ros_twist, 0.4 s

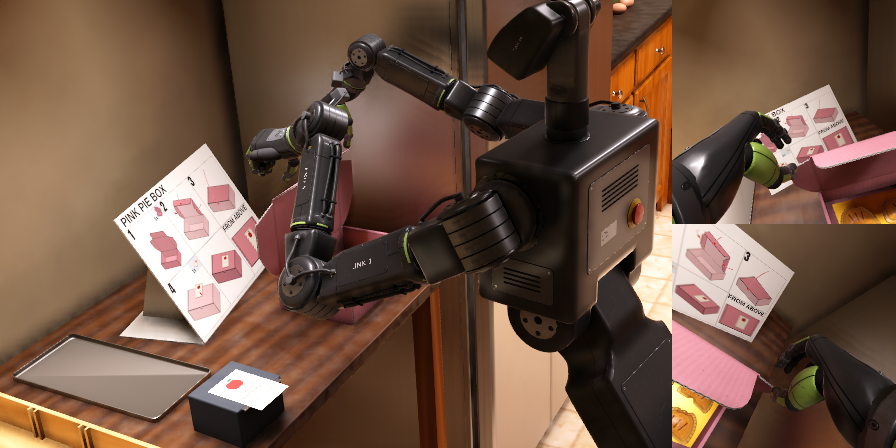R 704 -226 270, -9 -4 -100, 98 17 -9, 29, tips 15 25 125, 24 68 126, 6 68 125, -10 40 66, -21 39 60. L 602 67 324, 39 -25 -89, -90 -28 -32, 30, tips 15 -24 124, 24 -69 125, 6 -70 125, -10 -40 66, -21 -39 59. Base. Camera -658 1257 992, 62 -66 -41, -75 -65 -9

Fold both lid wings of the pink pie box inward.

right_twist: {linear: {x: 0.000, y: 0.001, z: 0.000}, angular: {x: 0.00, y: 0.00, z: 0.00}}
right_gripper: {position: 0.028}
right_thumb: {thumb_x: 0.000, thumb_y: 0.000, thumb_z: 0.000}
right_index: {index_x: 0.000, index_y: 0.000, index_z: 0.000}
right_middle: {middle_x: 0.000, middle_y: 0.000, middle_z: 0.000}
right_ring: {ring_x: 0.000, ring_y: 0.000, ring_z: 0.000}
right_little: {little_x: 0.000, little_y: 0.000, little_z: 0.000}
left_twist: {linear: {x: 0.088, y: 0.085, z: -0.123}, angular: {x: -0.32, y: 0.77, z: -0.32}}
left_gripper: {position: 0.031}
left_thumb: {thumb_x: 0.000, thumb_y: 0.000, thumb_z: 0.000}
left_index: {index_x: 0.000, index_y: 0.000, index_z: 0.000}
left_middle: {middle_x: 0.000, middle_y: 0.000, middle_z: 0.000}
left_ring: {ring_x: 0.000, ring_y: 0.000, ring_z: 0.000}
left_little: {little_x: 0.000, little_y: 0.000, little_z: 0.000}
cmd_vel: {linear: {x: 0.000, y: 0.000}, angular: {z: 0.000}}
